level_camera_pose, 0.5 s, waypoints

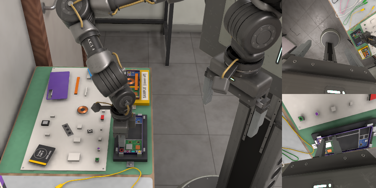R -53 914 785, 0 100 0, 3 0 100, 23. L 189 512 513, 0 100 0, -63 0 77, 110. Base. Camera 957, 1 67 74, 100 -1 0
R487729446500600500503500600023 L547628378500600500437500577110 B500500500

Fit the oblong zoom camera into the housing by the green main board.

R473725454500600500560500580027
